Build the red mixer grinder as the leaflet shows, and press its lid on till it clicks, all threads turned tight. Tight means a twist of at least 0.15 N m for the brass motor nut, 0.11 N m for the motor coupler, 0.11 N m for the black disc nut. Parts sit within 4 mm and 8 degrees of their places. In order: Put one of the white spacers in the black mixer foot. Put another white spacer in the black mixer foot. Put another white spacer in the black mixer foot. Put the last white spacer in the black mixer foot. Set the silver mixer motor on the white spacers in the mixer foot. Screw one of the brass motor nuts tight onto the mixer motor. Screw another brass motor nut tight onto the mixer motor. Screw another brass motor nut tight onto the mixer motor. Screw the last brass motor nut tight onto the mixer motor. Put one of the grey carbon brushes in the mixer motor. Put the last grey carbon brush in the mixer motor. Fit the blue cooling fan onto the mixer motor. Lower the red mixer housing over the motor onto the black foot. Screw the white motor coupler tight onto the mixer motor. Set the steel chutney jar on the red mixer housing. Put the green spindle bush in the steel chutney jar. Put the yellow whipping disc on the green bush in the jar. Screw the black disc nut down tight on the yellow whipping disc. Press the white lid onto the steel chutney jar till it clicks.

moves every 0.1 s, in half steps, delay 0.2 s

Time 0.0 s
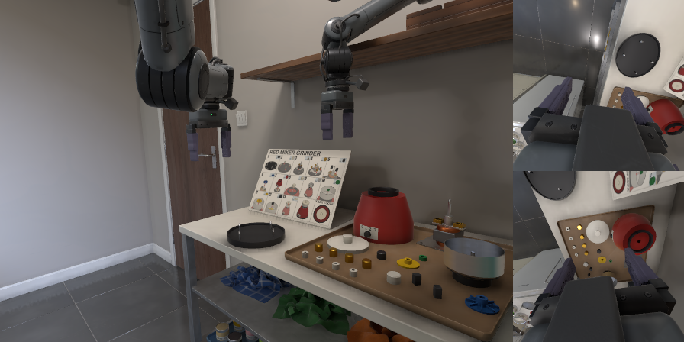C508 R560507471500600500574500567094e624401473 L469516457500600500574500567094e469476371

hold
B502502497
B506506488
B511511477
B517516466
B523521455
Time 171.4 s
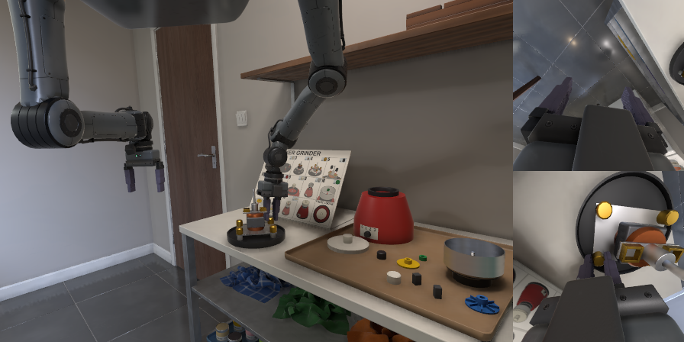C508 R509576501489599493403487477022e549464454 L409544489500600500598500480094e399490400

R500502500487608492500
R500502500487610492500
R500502500487608492500
R500502500487608492500
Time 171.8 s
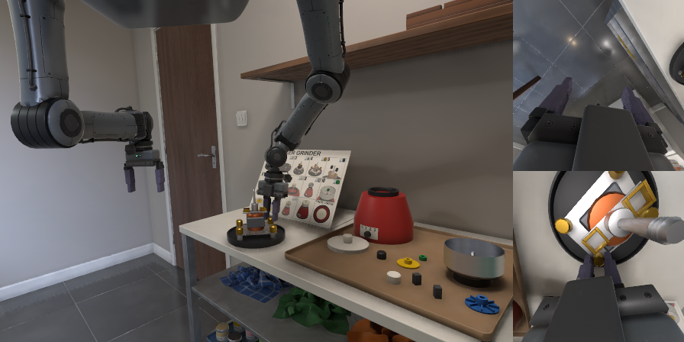C508 R509576501488599493418494557022e548468450 L409544489500600500598500480094e399490400

R500502500485610492500e481524473
R498502500485610492500
R498504500485608492500
R498504500487608494500
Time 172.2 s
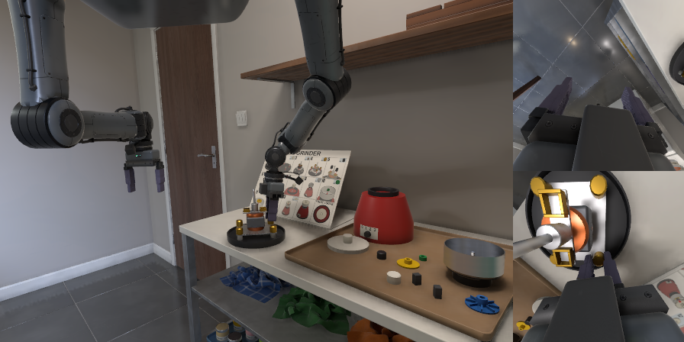C508 R509576501488599493487505599022e546473444 L409544489500600500598500480094e399490400

R498504500487610494500
R498504500485610494500
R498504500485608494500
R498504500487608494500
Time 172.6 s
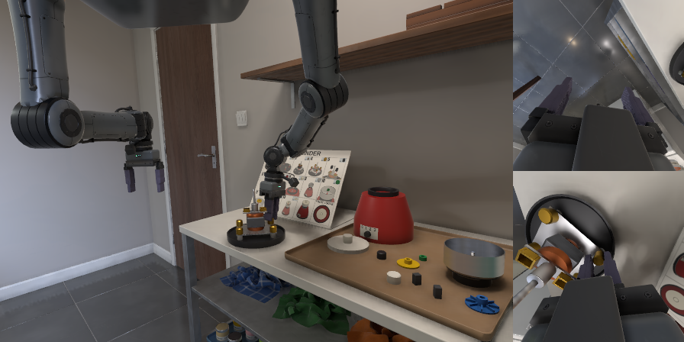C508 R509576501488599494565512575022e542478438 L409544489500600500598500480094e399490400

R498504502487610494500
R498504502487610494500
R500504502487608492500
R500504502487608492500
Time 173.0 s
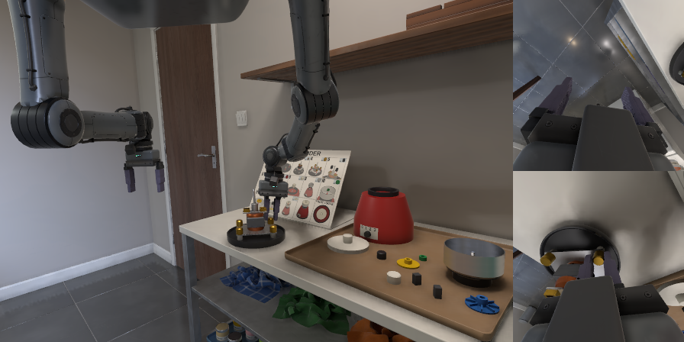C508 R509576501488599493599512502022e536482431 L409544489500600500598500480094e399490400

R500504500487610492500
R500504500487610492500
R500504500487610492500
R500502500487608492500
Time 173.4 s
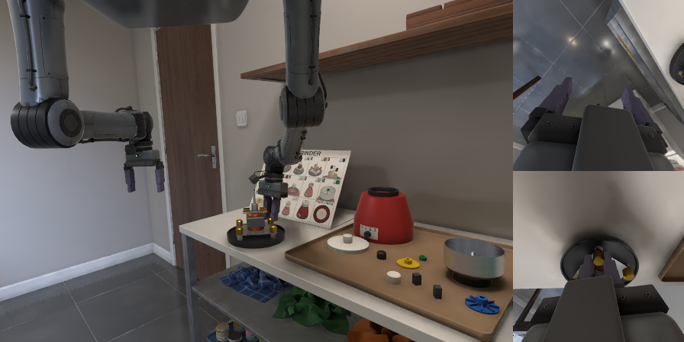C508 R509576501488599493568503427022e527486425 L409544490500600500598500480094e399490400

R500504500487610492500
R500504500487610492500
R500504500485608492500
R498504500485608494500
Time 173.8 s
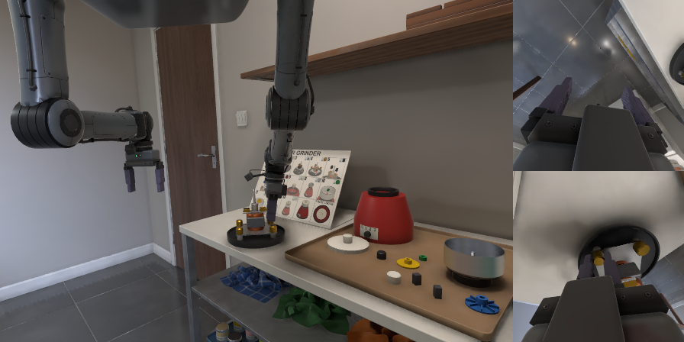C508 R510576501488599494481492402022e517487420 L409544489500600500598500480094e399490400

R498504500487610492500
R498504500487610492500e478490513
R500504500487602494510e493494511
R500504500492562497507
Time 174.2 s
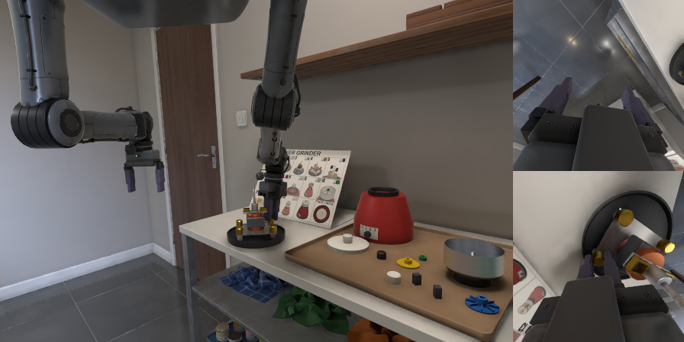C508 R509576501488599494415487449022e510485422 L409543490500600500598500480094e399489400

R500504500496522498500
hold
hold
R499496506502498500500
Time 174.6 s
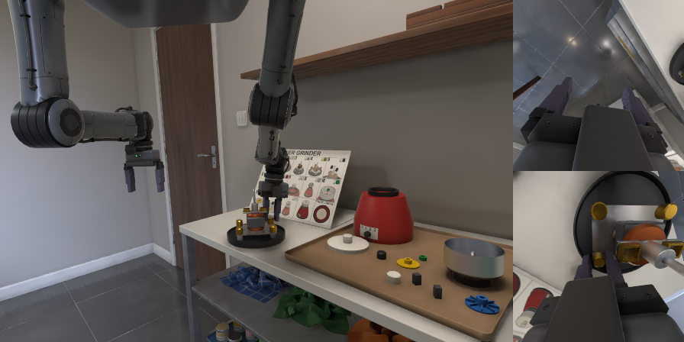C508 R510577500488599493404487476029e510484423 L409544489500600500598500480094e399490400

R499498504
hold
hold
hold
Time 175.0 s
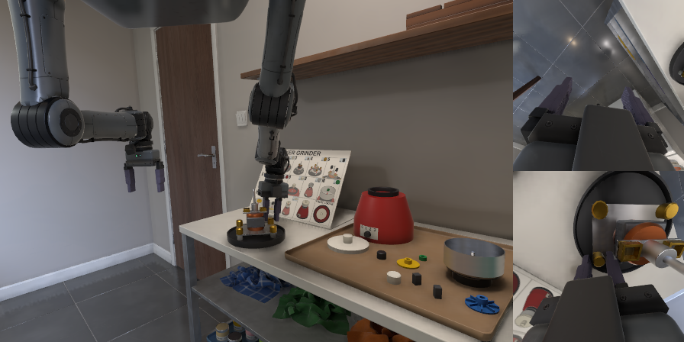C508 R510577501488599493404487475029e510484424 L409544489500600500598500480094e399489400

hold
R500490500
R502480502500498500500
R508484503502490500500
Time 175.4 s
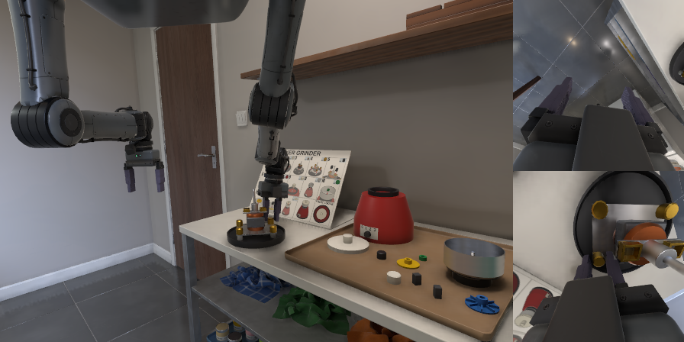C508 R509576501488599493404487475029e510484424 L409544489500600500598500480094e399489400

R511494505504474502500
R508500503507438505500
R502500502511404505500
R500500498513388508500e537508491
